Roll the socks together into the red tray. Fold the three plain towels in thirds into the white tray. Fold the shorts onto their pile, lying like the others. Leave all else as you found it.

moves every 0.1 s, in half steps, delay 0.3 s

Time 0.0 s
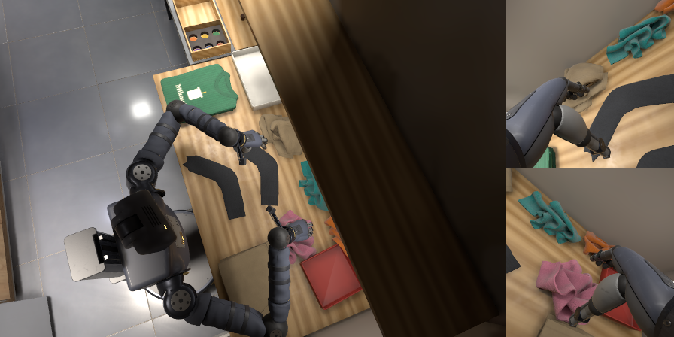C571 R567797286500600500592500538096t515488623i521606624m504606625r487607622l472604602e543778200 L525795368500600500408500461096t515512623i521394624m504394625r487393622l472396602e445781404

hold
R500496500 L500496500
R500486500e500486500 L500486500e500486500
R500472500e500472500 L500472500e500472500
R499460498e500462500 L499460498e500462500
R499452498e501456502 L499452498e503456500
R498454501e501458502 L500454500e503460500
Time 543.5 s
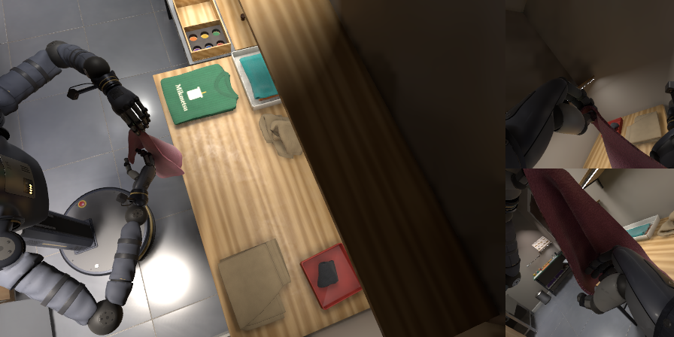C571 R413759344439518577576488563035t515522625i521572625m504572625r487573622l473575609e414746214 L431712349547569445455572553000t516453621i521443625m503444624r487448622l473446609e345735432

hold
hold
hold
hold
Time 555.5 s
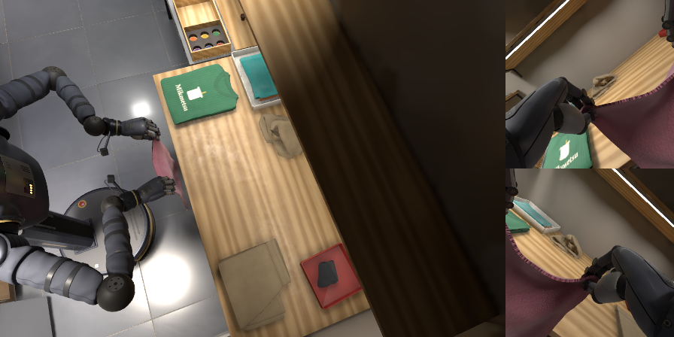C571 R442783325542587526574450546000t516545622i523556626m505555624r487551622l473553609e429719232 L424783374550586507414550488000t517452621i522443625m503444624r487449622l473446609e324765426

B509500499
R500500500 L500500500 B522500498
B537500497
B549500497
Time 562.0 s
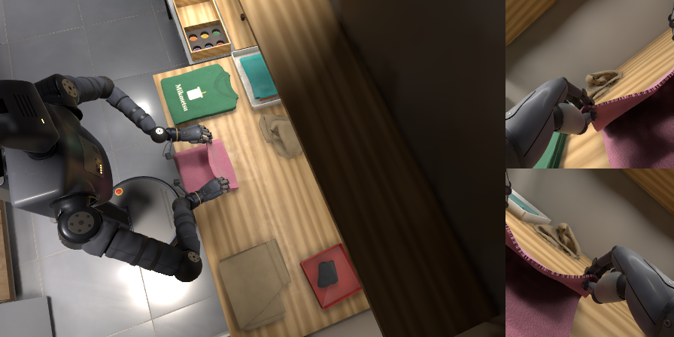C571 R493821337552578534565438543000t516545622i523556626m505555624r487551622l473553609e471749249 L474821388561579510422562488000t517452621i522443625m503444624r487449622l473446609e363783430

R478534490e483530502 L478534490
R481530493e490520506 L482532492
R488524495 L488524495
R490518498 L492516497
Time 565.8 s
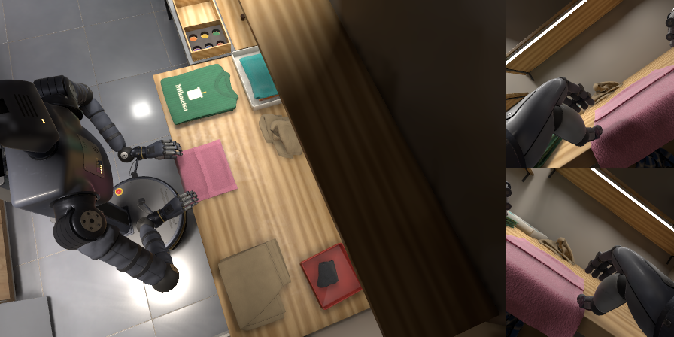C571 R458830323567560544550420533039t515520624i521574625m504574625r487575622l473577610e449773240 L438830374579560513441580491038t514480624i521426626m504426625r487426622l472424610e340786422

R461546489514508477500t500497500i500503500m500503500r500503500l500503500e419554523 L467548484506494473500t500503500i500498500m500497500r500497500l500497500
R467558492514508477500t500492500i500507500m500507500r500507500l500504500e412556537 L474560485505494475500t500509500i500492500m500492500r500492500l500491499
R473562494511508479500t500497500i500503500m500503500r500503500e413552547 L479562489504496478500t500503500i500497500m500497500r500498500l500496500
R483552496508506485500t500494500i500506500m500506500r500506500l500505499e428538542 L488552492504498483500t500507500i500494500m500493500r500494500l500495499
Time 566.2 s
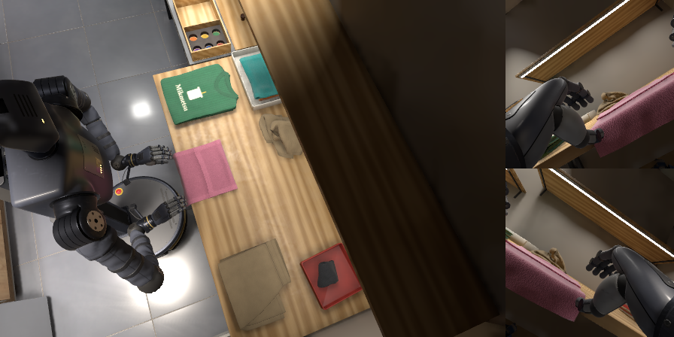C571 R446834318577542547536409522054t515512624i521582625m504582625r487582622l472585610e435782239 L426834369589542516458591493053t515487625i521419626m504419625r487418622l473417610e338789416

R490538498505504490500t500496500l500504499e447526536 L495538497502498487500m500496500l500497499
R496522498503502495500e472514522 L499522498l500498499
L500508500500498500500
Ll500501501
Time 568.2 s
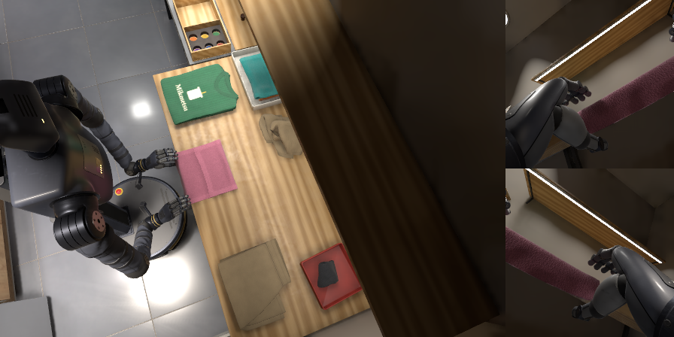C571 R451845322585525546522403512080t515499624i521594625m504594625r487595622l473594607e418794250 L433845372594526520475597495082t515502625i521404626m504405625r488404622l472405607e350796402

R511494504 L510494505t500494501i500502500m500502500r500501500
R500488500t500501500i500499500r500499500l500501500 L497488500t500498500r500502500
R493486498t500506501i500496501m500499500 L492486497t500493501
R492486497t500502500i500498500m500498500r501498500l500499500 L490484495t501482500i500508501m500505500r500505500l500504502
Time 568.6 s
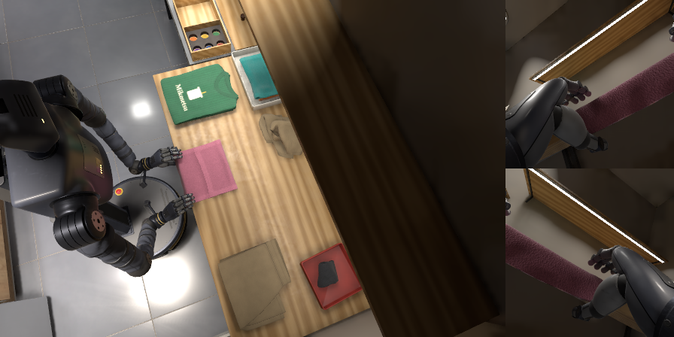C571 R455844324585525546522403512080t515499624i521594625m504595625r487595622l473594607e420794251 L438845374594526520475597494083t515502625i521404626m504404625r488404622l472404607e353797402

R492486497t500507501i500496501r500494500l500495502 L492486497t500498500i500501500m500501500
R495488497t500500499i500499500m500497500r500498500l500498501 L492488497t500490499i500506500m500505500r500505500l500505502
R493490498t500507500i500497500r500495500l500496501 L492488497t500505499i500496499m500501500r500501500l500501501
R493490498t501518499i499491500m500495500l500497501 L492490497t500505499i500499499m500502500r500501500
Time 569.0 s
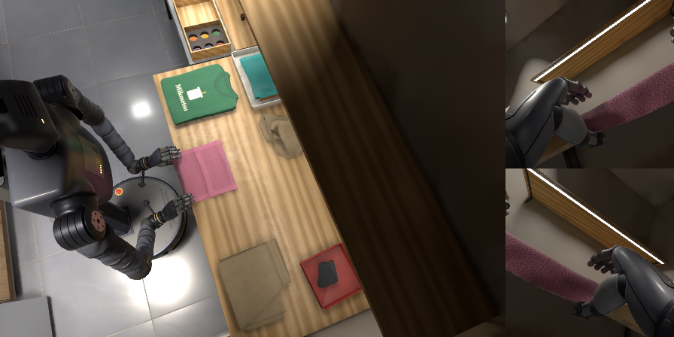C571 R454841323585526546522403512074t515503625i521591626m504593625r487593622l473594607e420793249 L437842373594526521475597494064t515489626i521410626m504408625r488408622l472406608e351796404

R492490497t500501500i500501500m500499500 L492490497i500500499
R493490498t500510499i500494500m500494500r500495500l500495500 L492490497t500502500i500503500m500503500r500502500l500501500
R495492497t499492500i500501500m500497500r500499500l500499500 L492490497t500496500i500501500m500501500r500504500l500503500
R495492497t500496500m500496500r500499500l499500500 L492492497t500486500i500505501m500503500r500504500l500502500
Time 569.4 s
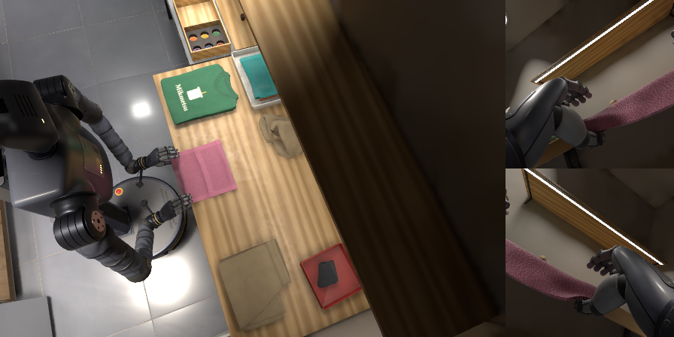C571 R453839323585526546522403512062t515511625i521587626m504590625r487588622l473589609e420792247 L435840372594526521475597494067t515491625i521409626m504410625r488411622l473410609e349795406

R493494498i500501500l500501500 L492494497t500497500i500502500m500501500r500505500l499501499
R493496498t500500499i500498500m500497500r500498500l500498500 L493496498t501487499i500510500m500506500r500505500l499501499
R495496497t500505500i500500499m500499500r500496500l500496500 L493496498t500504500i500501500m500503500r500501500l499496498
R496496498t501517498i500493499m500496499r500496500l500496500 L495496497t500496500i500502500r500503500l499499498
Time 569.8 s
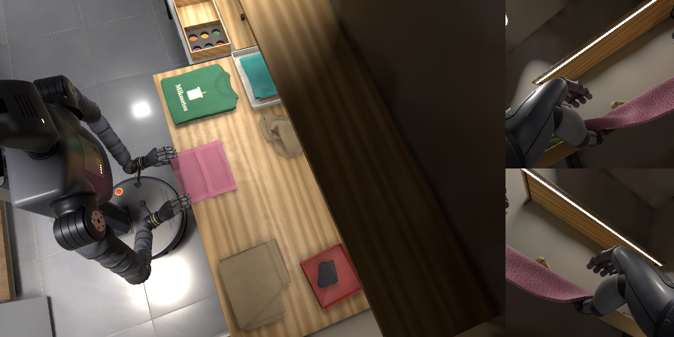C571 R451838322585525546522403512059t515511625i521585626m504586625r487585622l472588609e420791245 L433838372594526520475597494062t515489625i521412626m504412625r488414622l473416611e348794407

R496498498t500501500i500501500m500499500 L495496497t499505500i500501500m500502500r500501500l499497498
R495498497t500511499i500493500m500495500r500495500l500495500 L496496498t500501500i500504500m500504500r500502500l499496498
R493496498t499494501i500498500m500498500r500499500l500499500 L494498500t500494499m500502499r500504500l500503499
R494496500 L493498498t500501500m500502500r500501500l500502500
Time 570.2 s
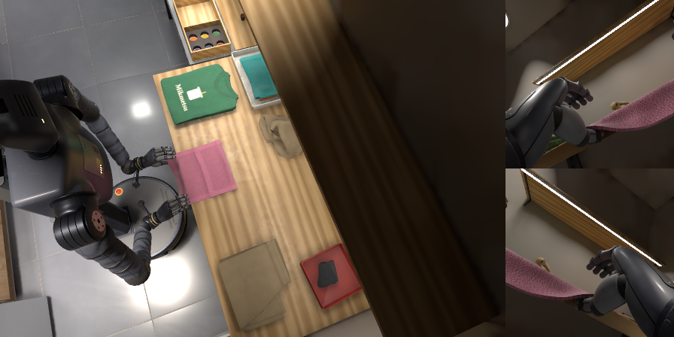C571 R450837322585525546522403512052t515516624i521583625m504583625r487582622l473584609e420791244 L432837371594526520475597494053t515485625i521417626m504416625r488418622l473417611e346794407

L496498498t500502500m500501500
R499500498
Lt500501500
hold
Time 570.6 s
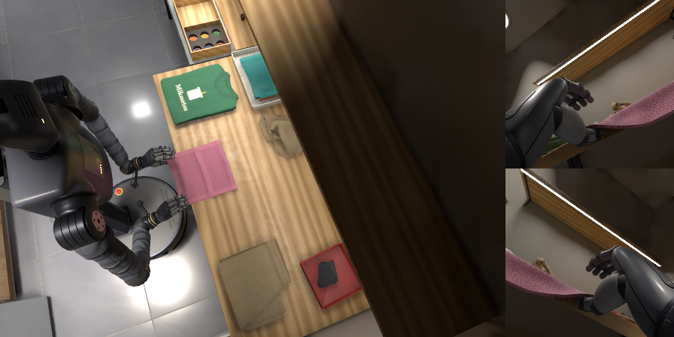C571 R449836321585525546522403512049t515515625i521579625m504580625r487580622l473581609e420791243 L430836370594526521475597494048t515483624i521421626m504420625r488421622l473418609e346794408

Rt501504500i500497500m500496500r500496500l500497500 Lt500497500i500504500m500504500r500503500l500503500
R500502500t501510499i500495500m500498500r500494500l500495500 L499502498t501490499i500506499m500503500r500506500l500506500
R499504498t500503500i500497500m500498500r500497500l500498500 L499504498t500497500i500504500m500503500r500503500l500502500
R497506500t500503500i500496500m500496500r500496500l500496500 L499504498t500496500i500504500m500505500r500504500l500504500
Rt500503500i500495500r500494500l500496500 L497504500t500492499i500506499m500503499r500506500l500506500
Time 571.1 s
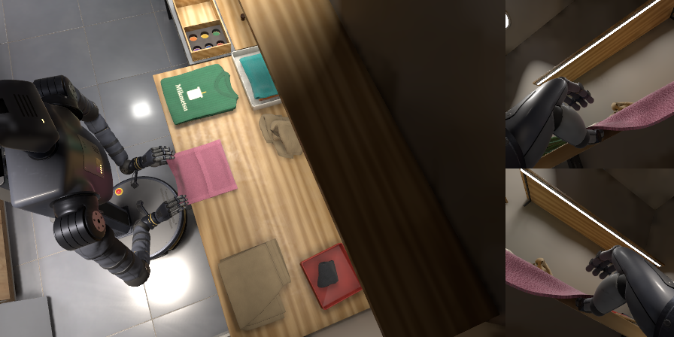C571 R449836321585525546522403512046t515516625i521578625m504578625r487578622l473580609e420791243 L431836370594526521475597494046t515484624i521423626m504422625r488422622l472420609e345794408

R497504500i500495500m500496500 L497506500t500499500i500504500m500503500r500503500l500502500
R499504498t500504500i500495500m500496500r500494500l500496500 L497506500t500497500i500505500m500504500r500505500l500504500
R499506498t500504500i500495500m500496500r500495500l500496500 L499504498t499498501r500505500l500505500
Rt500504500i500495500m500492500r500494500l500496500 L499504498i500505500m500505500r500505500l500505500
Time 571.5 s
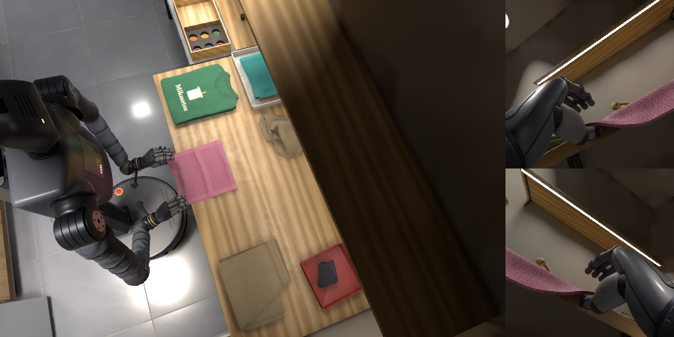C571 R449837321585525546522403512036t515522624i521572625m504574625r487571622l473575609e419791244 L430837370594526520475597494032t516476624i521430625m504427625r488428622l472426609e346794407

R497504500t500504500i500495500m500496500l500495500 L499504498t500496500i500505500m500504500r500505500l500505500
R497504500t500504500i500495500m500496500r500495500l500495500 L497504500t500495500i500505500m500504500r500505500l500505500
R497506500t500504500i500495500m500496500l500495500 L497506500t500495500i500505500m500504500r500505500l500506500
Rt500505500i500495500m500496500r500495500l500495500 Lt500496500i500505500m500504500r500506500l500506500
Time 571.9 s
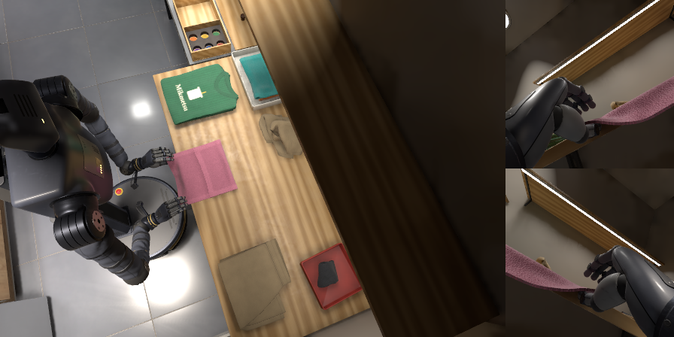C571 R448838321585525546522403512025t515526624i521566625m504567625r487565622l473570609e419792244 L430838370594526520475597494026t515474625i521434625m504432625r488434622l472431609e346794406

R500504500t500505500i500495500m500495500l500495500 L500504500t500495500i500505500m500505500l500505500
R499506498t499505500i500494500m500495500r500494500l500495500 L500506500t500495500i500505500m500505500r500506500l500506500
R499506498t499505500i500494500m500495500r500494499l500495500 L499506498t500495500i500505500m500505500r500506500l500506500
R499504498t500505500i500494500m500495500r500494499l500494500 L499504498t500495500i500506500m500505500r500506500l501506500
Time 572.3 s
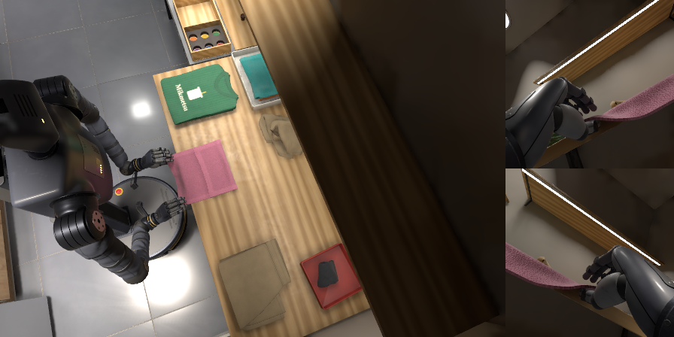C571 R448839321585525546522403512014t516531625i521560626m504562625r487559622l473564609e418792245 L429839370594526520475597494015t515469625i521441626m504437625r488440622l472438609e346795406

Rt500505500i500494499m500495500r500494500l500495500 Lt500495500i500506500m500505500r500506500l501506500
Rt500505500i500493499m500495500l500494500 Lt500495500i500506499m500505500r500506500l500506500
Rt500507499m500495500r500495500l500494500 Lt500493499i500506498m500505500l500505500
Rt500506499m500494499l500494500 Lt500492499i500506498m500505500
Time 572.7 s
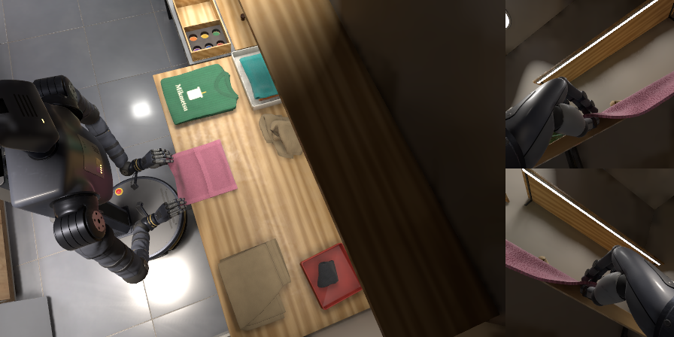C571 R448840320585525546522403512003t515537625i521553626m504556625r487552621l473557610e418792246 L429840370594526520475597494003t515463625i521447626m504443625r488447622l472445610e346795405

Rt500504499i500497499m500493499 Lt500496499i499503499m500506499
Rt501513496i499493498m501496498 Li499503499m500507499
Rt503529488i498484494m501492496 Lt501479493i498511496m500506497
Rt505543477i497476488m501489493 Lt504463483i498520491m501509494
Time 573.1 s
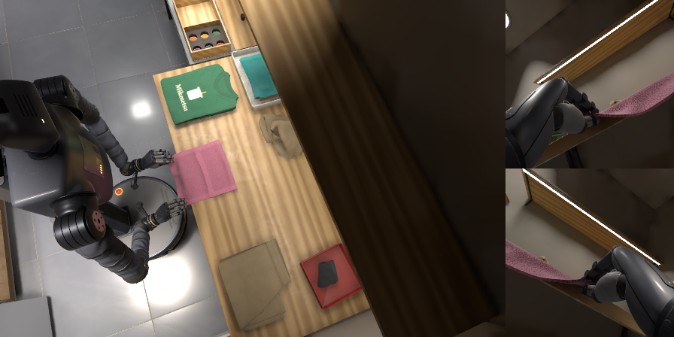C571 R448840320585525546522403512001t515537626i522553626m503552626r487547622l473550610e418792246 L429840370594526520475597494001t515463626i522447626m504447627r488452622l472451610e347795405

Rt506546473i497474486m501487492 Lt507452472i497527486m501513491
Lm501514492
R501496502498500504500 L501496502500500503500t506455473
R504488502495500510500 L504488502499500508500
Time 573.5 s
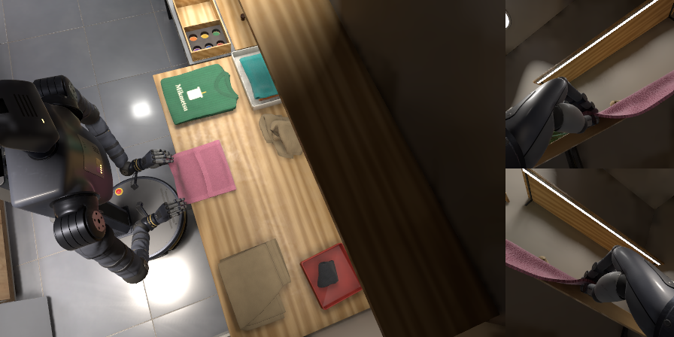C571 R448840320585525546522403512000t516541625i522553626m502550625r487547622l473549610e418792246 L429840370594526520475597494000t515461625i521447626m504448626r488453622l472451610e346795405

R508478503492500515500 L508480503496500517500
R512472505490500519500 L511472504496502522500
R515466505487498522500 L514466507495502525500
R518464505485498526500 L517462507494502529500
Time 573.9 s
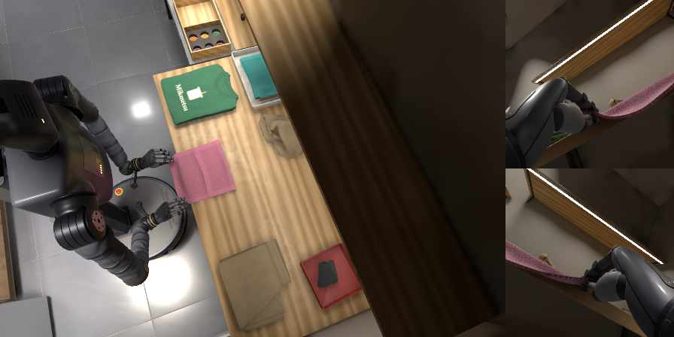C571 R448839321584531545527405514000t516542624i522554627m505551625r487547622l473549610e419791244 L430839370593530520471595494000t516460625i522447626m508447626r488453622l472451610e345794406

R519462507487498527500 L519462507495502531500
R521464508485498526500e531466465 L519464507495502531500
R524464509485498526500t505541475 L521464508494502529500
R524464509487498527500 L524464509494500529500
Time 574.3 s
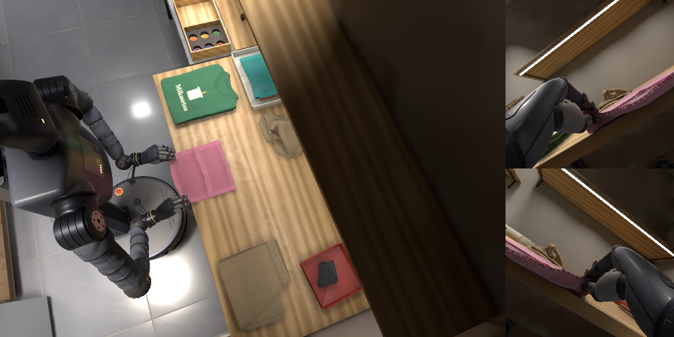C571 R451832322576549542543413524000t516542624i522554627m505551625r487547622l473549610e423785234 L433832371585549517452587490000t516460625i522447626m508447626r488453622l472451610e340789415

R525466510487498527500 L525466507494500529500
R525470510484498527500 L525468507495502531500
R528472510484498527500 L528472510495502531500
R528476510485498526500 L530476511495502531500
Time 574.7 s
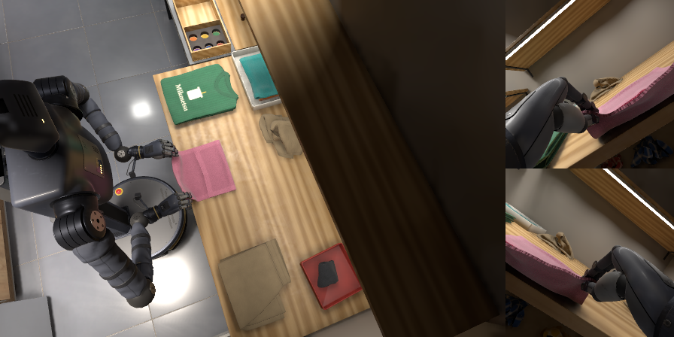C571 R456825324564568536559427533000t516542624i522554627m505551626r487547622l473549610e429778227 L437825373572568514433573487000t516460625i522448626m508447626r488453622l472451610e337785422

R530480511485498526500 L530480511495502531500
R532482512484498527500 L532482512495502531500
R533484511484498527500e546476513 L533484511495502531500
R535486512484498527500 L535486512495502531500
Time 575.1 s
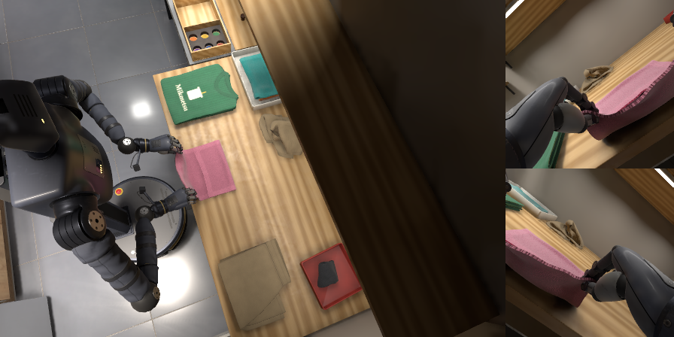C571 R461820326548583528571444542000t516542624i522554627m505551626r487546622l473549610e435773225 L443820375555583510418556485000t516460625i522448626m508447626r488453622l472451610e340784425

R536488514484498527500 L535490512495502531500
R534492515484498527500 L536492514495502531500e571492518
R536496514484498527500 L537494512496502532500
R537498515484498527500 L537498512496502532500i496526487
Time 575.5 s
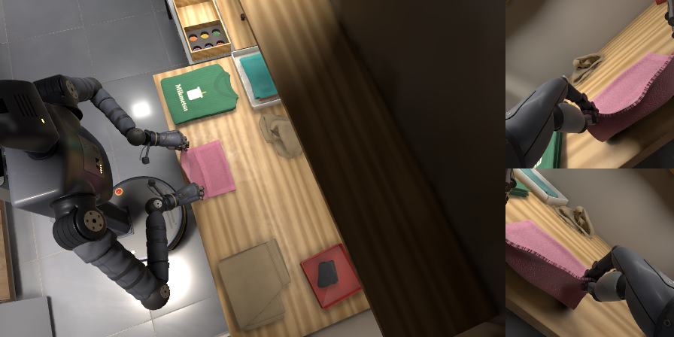C571 R468817328531593518580464549000t516543624i522554627m505551626r487546622l473549610e444768227 L449817378535594506408535485000t516460625i522448626m508447626r488453622l472451610e351784429

R537500515482498529500 L537500512495502531500
R537504515482500529500 L540504515495500531500
R539508517484502527500 L542508514495500531500
R541512517484500527500 L542512514495500531500
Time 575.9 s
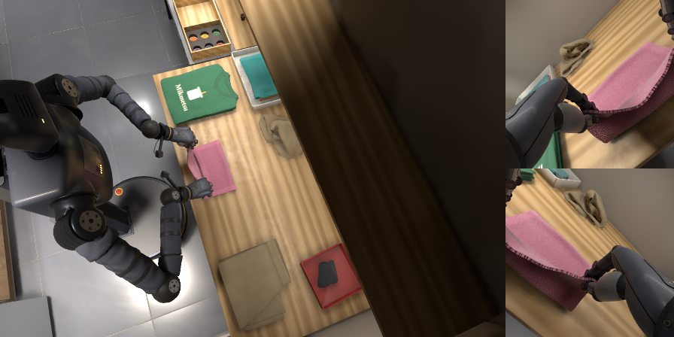C571 R475817331511599507584487553000t516543624i522554627m505552626r487546622l473549610e453764233 L456817380512599502402512486000t516460625i522448626m508447626r488453622l472451610e366782431

R540514515484500527500 L542512514496500532500
R540514515484500527500e535484549 L540514513496500532500
R537516515484500527500 L539516514495500531500
R537520515484500527500 L539520514497498530500
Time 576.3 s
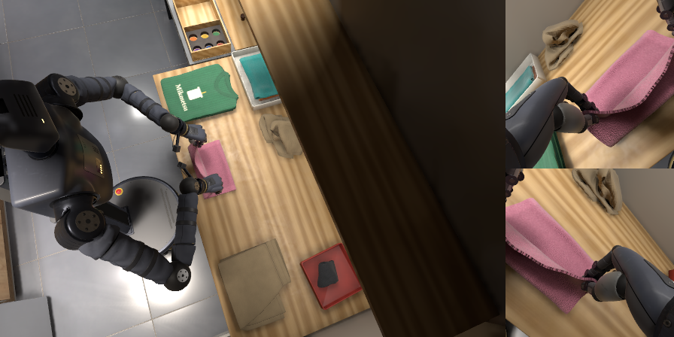C571 R483819334491599494584511553000t516543624i522554627m505552626r487546622l473549610e461761242 L464819383489599498402489486000t516460625i522448626m508447626r488453622l472451610e380780430

R536526517483500526500 L539524514497498530500
R536530514484500524500 L537530512497500530500
R533532514486500523500 L535532512495500528500
R530532511486500523500 L530532511497500527500
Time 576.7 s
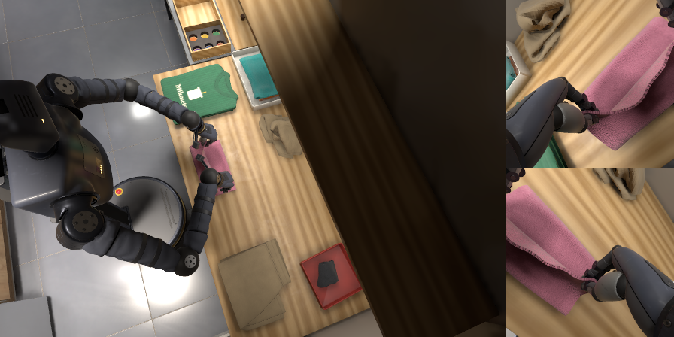C571 R490823337471594482579534550000t516543624i522554627m505552626r487546622l473548610e467759253 L472823386466594495407466486000t516460625i522448626m508447626r488453622l472451610e394778426

R524526509489500518500 L524528509499500520500
R515518505494502511500 L517520507501500513500
R507510502497502505500 L507510505500500506500
R503502500498500501500
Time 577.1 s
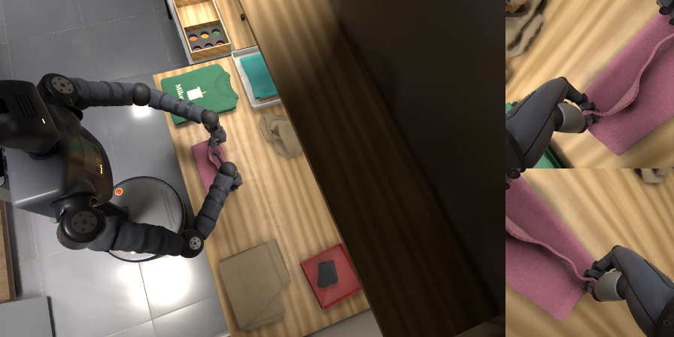C571 R496829340455585471571553546000t516543624i522554627m505552626r487546622l473549610e470759267 L478829389447584492416446488000t516460625i522448626m508447626r488453622l472451610e407774419

hold
L500500500
hold
hold
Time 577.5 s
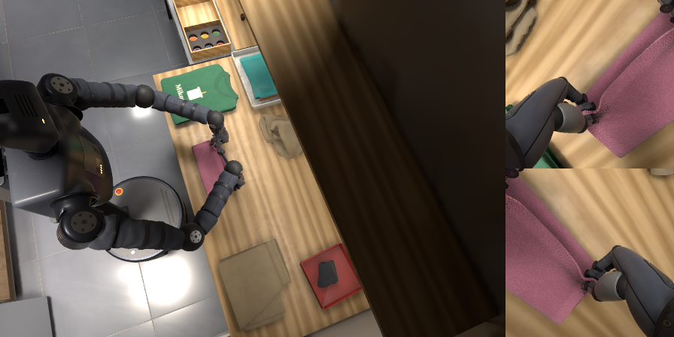C571 R498831340452582470569557544000t516543624i522554627m505552626r487546622l473548610e470759273 L479831389444582492419443488000t516460625i522448626m508447626r488453622l472451610e411773416

R501500502 L501500502
R504500502 L505500503
R508500503 L508500503
R508500503 L508500503
R508500503 L508500503
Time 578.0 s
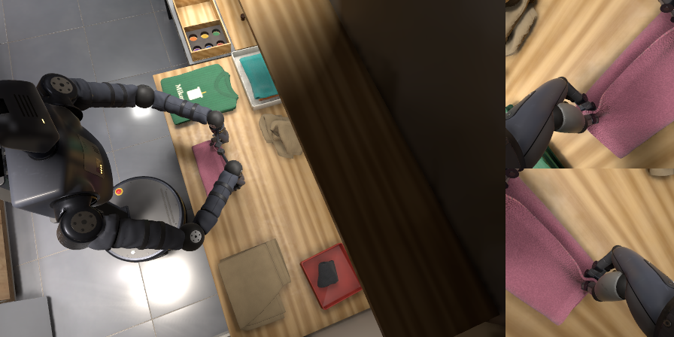C571 R498831340452582470569557544000t516543624i522554627m506552626r487546622l473549610e470759273 L480831389444582492419443488000t516460625i522448626m508447626r488453622l472451610e411773416

R507500502 L507498502i496526487
R507500502t504535480i497475489m499489494r500502500l499502500 L504498502t505461478i497522489m497512493r500499500l500499500
R503498500t501517492i498488495m499496497r500506500l498507501 Lt502479491i498510495m497505496r499495500l500496499
Rt499498499i499501499m499503499r500508500l499507500 L501500502t500498498i500495500m498497499r500493499l500491500
